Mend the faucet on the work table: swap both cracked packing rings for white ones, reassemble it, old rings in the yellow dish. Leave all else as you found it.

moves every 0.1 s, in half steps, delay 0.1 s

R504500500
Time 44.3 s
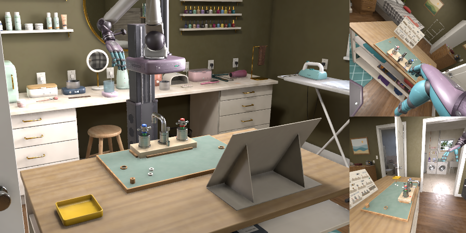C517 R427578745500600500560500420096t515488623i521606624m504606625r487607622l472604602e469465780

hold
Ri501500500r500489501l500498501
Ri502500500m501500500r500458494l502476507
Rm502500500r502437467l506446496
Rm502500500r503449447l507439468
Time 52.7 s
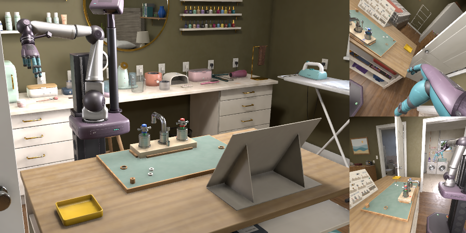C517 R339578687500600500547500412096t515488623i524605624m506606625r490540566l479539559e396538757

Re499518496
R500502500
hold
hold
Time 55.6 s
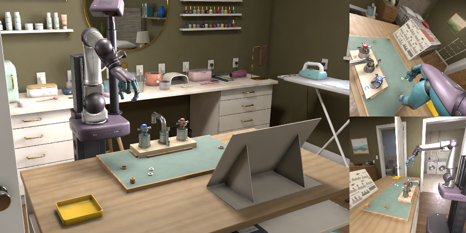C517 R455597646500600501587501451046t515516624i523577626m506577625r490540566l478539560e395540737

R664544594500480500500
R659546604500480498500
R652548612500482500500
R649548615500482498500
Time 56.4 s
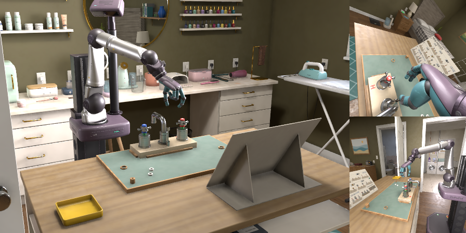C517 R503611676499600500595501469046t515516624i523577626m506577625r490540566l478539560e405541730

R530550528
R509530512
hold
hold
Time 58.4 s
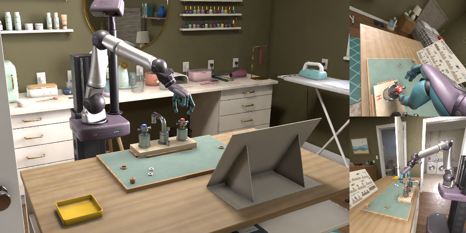C517 R511621682500600500596500472046t515516624i523577626m506577625r490540566l478539560e410542728

R498556499
R498568500t500506500i500495500m500496500
R496570501
R496564501i500495500m500495500
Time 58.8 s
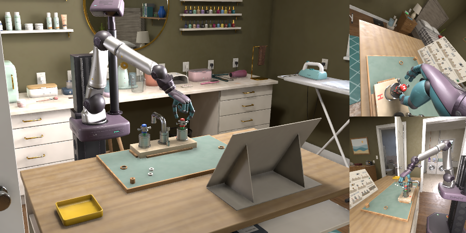C517 R512629682500600500596500472041t515519624i523575626m506575625r490540566l478540560e412543726

R496544501t500504500i500495500m500496500
Ri500495500m500496500
Rt500503500i500495500m500501500
Rt500503500i500495500
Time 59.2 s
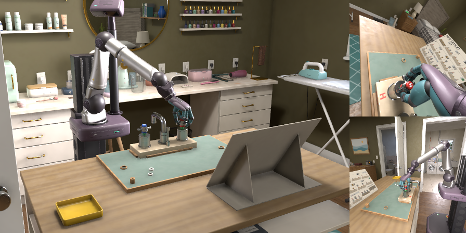C517 R512636682500600500596500472031t515524624i523569626m506570625r490540566l478540560e415544724

Rt500503500i500495500
Rt500503500i500494500
Rt500504500i500494500
Ri500494500
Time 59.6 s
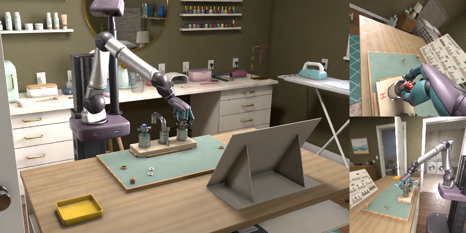C517 R511637682500600500596500472026t515527624i523563626m506573625r490540566l478539560e415544724

Rt500501500i500498499m500499500
Rt500507498i499496498m500496499r500500498l500500498
Rt501513496i499493497m500494498r500500497
Rt501516495i499491497m500493498l501500497
R498496500t500508498i499494498m500499500r500500497
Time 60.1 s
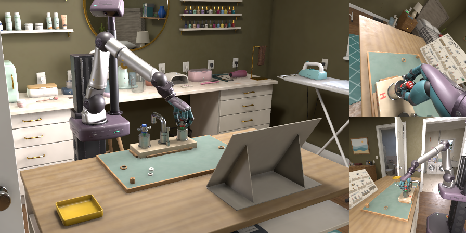C517 R511637682500600500596500472022t515529624i523562625m506570624r490540565l478540558e415544724

R498490500r500500497l501501498
R498482500t501509497i499493497m500501500l501500498
R498474500t501512497i499492498m500498500r500500497l500500498
R498464500t501513496i499491497m500497499l500500498
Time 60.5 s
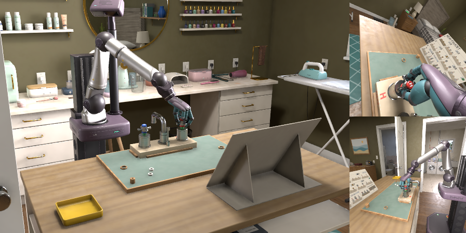C517 R511637682500600500596500472021t515529624i523562625m506568624r490540561l479540556e415544724

R500454500t501513496i499490497r500501497l500500498
R498460500t502512497i499492497r500501497l500501498
R498472500t502508498i499494498m500501500l500501498
Rr500501498l500501498
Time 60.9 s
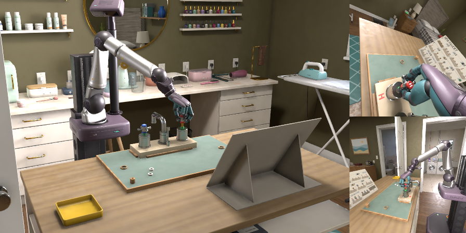C517 R512631682500600500596500472019t514530623i524561625m506567624r490541558l479540553e413543725

R496492501i499493498
Rt502510498i499492498m500499500r499501499l500501499
Rt503512497m500497500r499502499
Rt503513496i498490497m500497499
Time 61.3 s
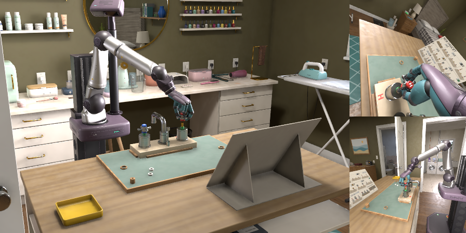C517 R511629682500600500596500472020t515530624i524562625m506568624r490541556l478541551e412543726

R501498504
R517496516502500501500t503515496i498488497m499496499
R540498535
R572504562505500503500
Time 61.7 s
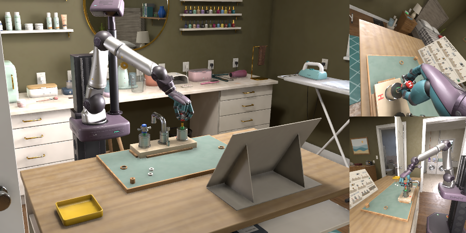C517 R512629682500600500596500472019t515530624i524562626m506566623r490543556l478542551e413543726

R598518584505500503500
R609542596507500504500e593530507
R609570596e604540511
R591604582505500503500e605546506
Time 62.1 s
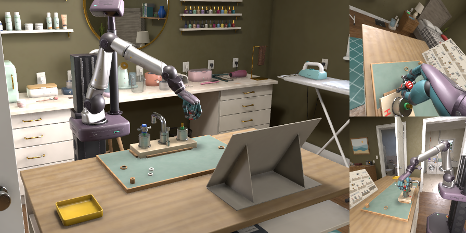C517 R524631693498600503596503472018t515530624i524561626m506565623r490543556l478542551e421546725

R570628563e599550501
R541628539e583546495
R522612523502500500500e564540492
R507582513e543528491
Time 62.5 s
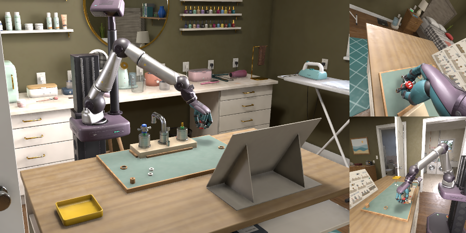C517 R537648703496600505596505472018t515530624i524561626m506565623r490543556l478542551e437553726

R501556506e529520493
R499536502t503511497i498491497m500501501e517514496
R498524500t503513496i498490496m500501500
Rt504515496i498489496m500499500
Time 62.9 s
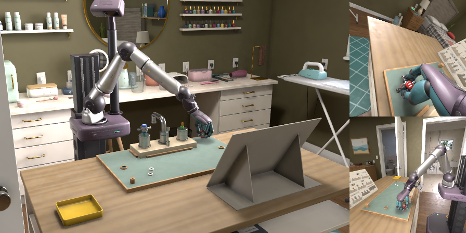C517 R538659705496600506596505472019t515530624i524561626m506565624r490543556l478542551e442556725

Rt503512497i499491497
Rt501504499i500497499m500499500
Rt500499500i500501500m500501500
Rt500497500i500503500m500504500
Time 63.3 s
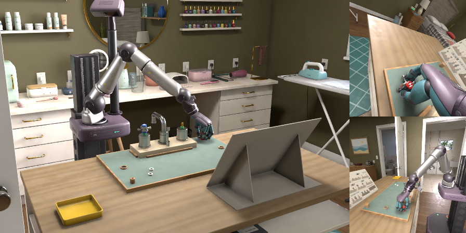C517 R538661705496600506596505472019t515529624i524561626m506566624r490543556l478542551e443557725

Rt500495500i499505500m500506500
Rt500488500i500516500m500513501r500498504l501498503
Rt500491500i500517499m500509501r500499504l500499503
Ri500515499m500503501r500498507l501498505
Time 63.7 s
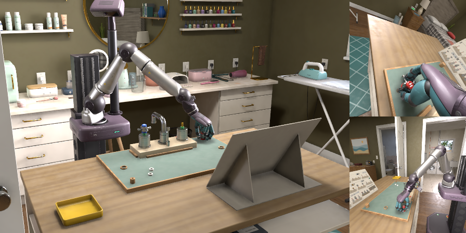C517 R538661705496600506596505472031t515524624i523567626m506573624r490543556l478542551e443557725

Rt500499500i500506499r500500504l500499503
Ri500497500l500500502
Ri500495501r500500502l500500502
R496500501r500500502
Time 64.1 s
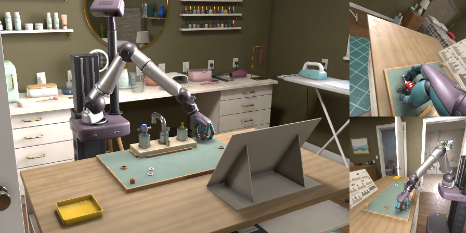C517 R538661705496600506596505472045t515518624i523580625m506576625r490541562l478540556e443557725

Ri500498500r500500502
Rr500500502l501500501
Rl501500501
Rr500499501
Rr500499501l500499501
R496496501
R496478501
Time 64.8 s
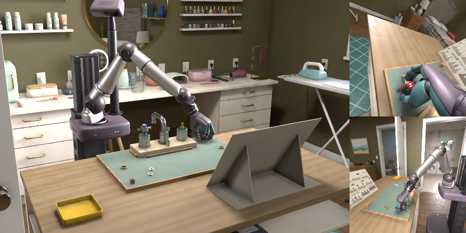C517 R538661705497600506596505472043t515518624i523576625m506576625r490540566l479539559e443557725

R496452501m501499500
R496410499500502500500
R490378494500508500500m500499500
R474360480498524500500m499500500
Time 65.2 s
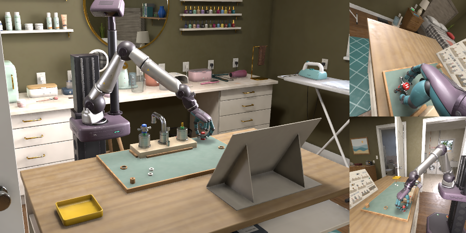C517 R538656705496600506596505472043t515518624i523576625m507575625r490540566l478539559e440555726

R454360464496544501500t500494500i500506500m499507500
R426382445494572500500t500489500i500511500m500512500
R405410427492594500500m500510500
R390444415492608500500
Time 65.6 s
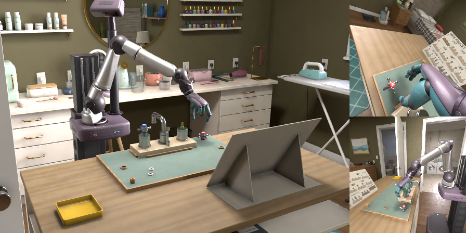C517 R533636700497600505589505455053t515513624i523581625m506581625r490540566l478539559e431549733

R386470409491612498500
R399486418491600498500
R417494434493582498500
R445496456494554500500
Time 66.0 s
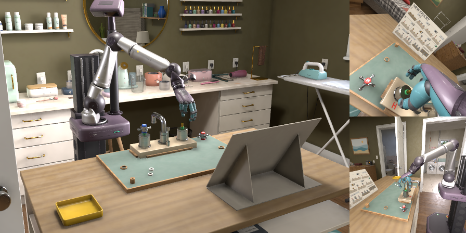C517 R516629687500600502548502412064t515507624i523587625m506586625r490540566l478539559e425546743

hold
hold
hold
hold
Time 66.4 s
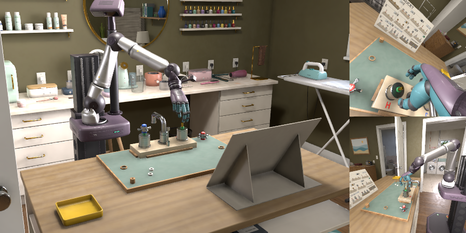C517 R511629682500600500532500405064t515507624i523587625m506586625r490540566l478539559e425546745

hold
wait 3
R498518500
R498536500
R498560500
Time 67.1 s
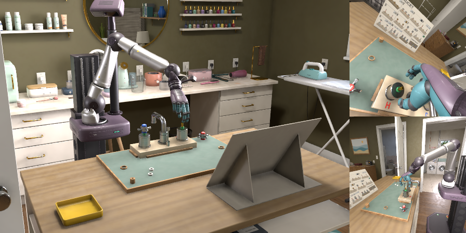C517 R511630682500600500532500405064t515507624i523587625m506586625r490540566l478539559e425546745

R498574500t500506500i500494500m500495500
R496576501
R496568501t500506500i500494500m500495500
R496548501t500505500i500495500m500495500
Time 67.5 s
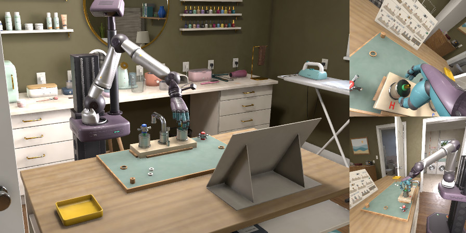C517 R511641682500600500532500405055t515512624i523581625m506582625r490540566l478539559e430548746

Rt500504500i500495500m500495500
Rt500504500i500495500m500495500
Rt500499500i500501500m500495500
Rt500503500i500499500m500498500
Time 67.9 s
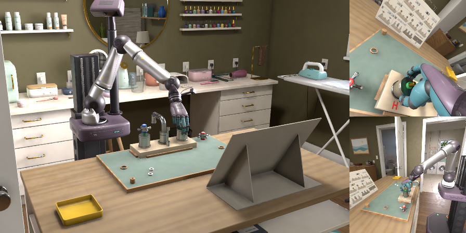C517 R511645682500600500532500405048t515514624i524577625m506577626r490540566l478539559e433550746

Rt501511499i500495500m500496499r500500498l501501498
Rt501519497i499491499m500493498r500500497
Rt501519497l501501497
Rt501520496i499490498m500490497r500500497
Rr500500497l501500498
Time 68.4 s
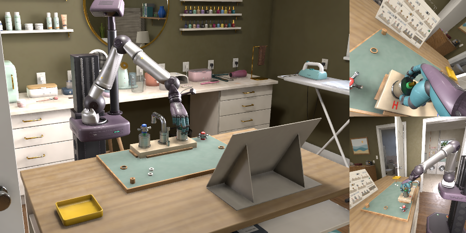C517 R511645682500600500532500405045t515516624i524577625m506576625r490540563l479540557e433550746

Rr500500497l500500498
Rr500500497l500500498
R498494500
R498474500m500491498r500501497l500501498
R498446500
R498414500
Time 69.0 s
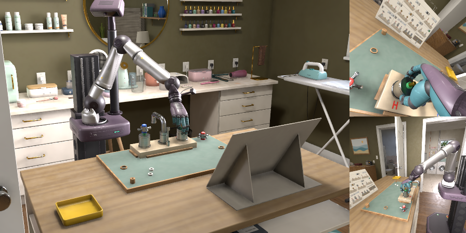C517 R511645682500600500532500405045t515516624i524576625m506576625r490540559l479540554e432549746

R496394501r500501498l500501498
R498390500
R496402501
R496430501i499490499r500502499
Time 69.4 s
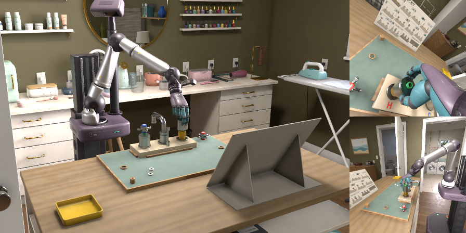C517 R511634682500600500532500405045t515517624i524576625m506576625r490541557l478541552e426546745

hold
hold
hold
hold
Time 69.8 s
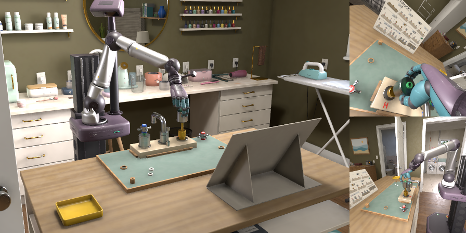C517 R511623682500600500532500405045t515517624i524576625m506576625r490543556l478542551e423545744

hold
R505498480
R513498455
R523500420
R531506393500500498500
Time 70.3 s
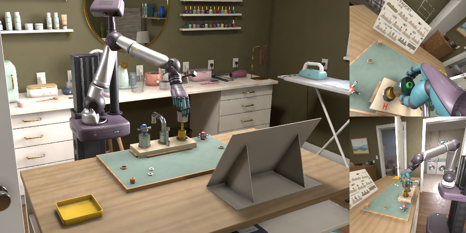C517 R512623680500600500532500405045t515517624i524576625m506576625r490543556l478542551e424546744

R535518378
R538534373
R534558382
R529580396499500496500
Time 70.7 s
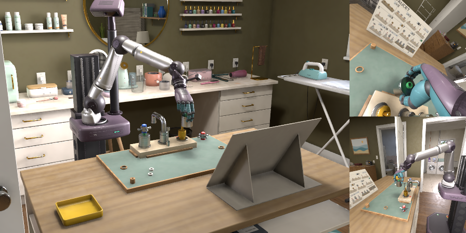C517 R517625664500600500532500405045t515517624i524576625m506576625r490543556l478542551e434550737

R522602418t503519496
R516616440
R509612463
R503598481
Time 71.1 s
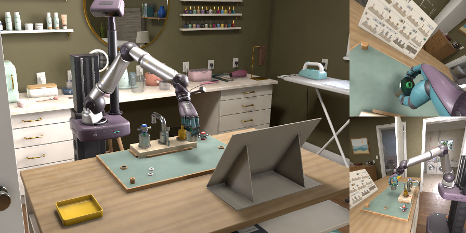C517 R521636651501600500532500405045t515517624i524576625m506576625r490543556l478542551e445558729

R500572492
R498550499
R498534500t500519497
R498524500
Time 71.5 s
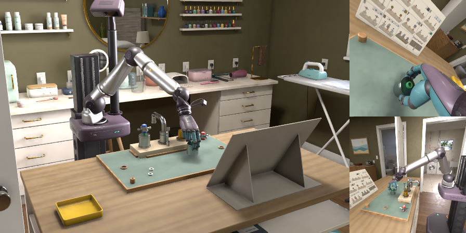C517 R522652647501600500532499405045t516517624i524577626m506576625r490543556l478542551e450563726

hold
Rt501515498i499492499m500493499
Rt501505500i500498500m500498500
Rt501499500i500501500m500501500
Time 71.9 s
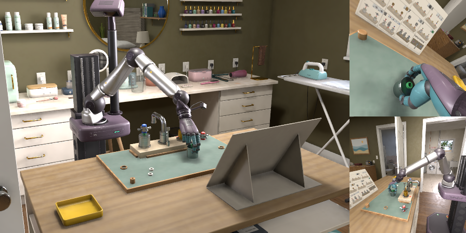C517 R523655647502600499532499405046t515515624i524577626m506576626r490543556l478542551e452564726

Rt501497500i500504500m500503500
Rt500496500i500505500m500505500
Rt500493500i500508500m500508500r500498504l500498504
Rt500495500i500505500m500506500l500499503
Rt500498500r500498507l501498506
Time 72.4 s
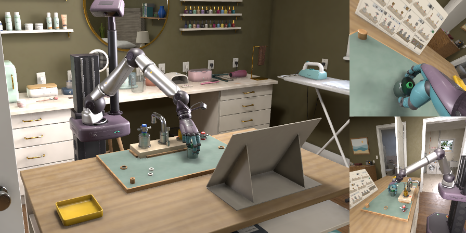C517 R523655647502600500532499405059t515510624i524584626m506583626r490542558l478540553e452564726

Rr500500504
Rr500500502l500500503
Rr500500502l500500502
Rl500500502
hold
Rr500500502
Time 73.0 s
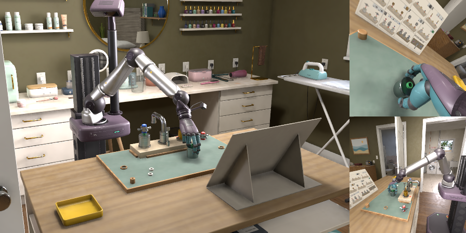C517 R523655647502600500532499405061t515509624i524585626m506585626r490541564l478539559e452564726

hold
R497494503
R497474503
R497446503500502500500
R495404505500508500500
R493374514500520500500t500505500i499496500m500495500
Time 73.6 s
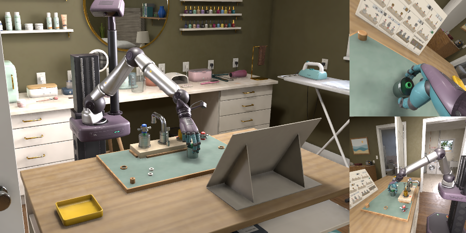C517 R522654647501600500532499405061t515509624i524585626m506585626r490541566l478539559e451563727

R485370539500548500500
R477386564502578501500i500496500m500495500
R470422586502604501500t500501500i500499500m500499500
R467454597502622501500t500506499i500497499m500497499r500500499
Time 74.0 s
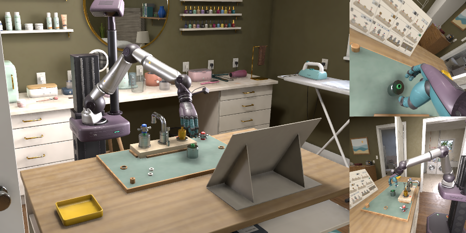C517 R521635651502600500514500401052t516513624i523581626m506580626r490541566l478539559e447559733

R465480604500628502500t499502500i500497500m500498500r500499500
R463492606500632502500t500506499i500496499m500496499
R463496606501632504500t500499500i500499500m501500500
R464498602501628504500m500501500
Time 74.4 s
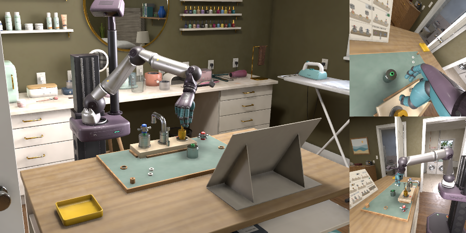C517 R517630665502600500453501412046t515517624i524578625m506577625r491540566l478539559e454564742

R469500588501610504500
R475500570501588504500
R483500546501558504500
hold
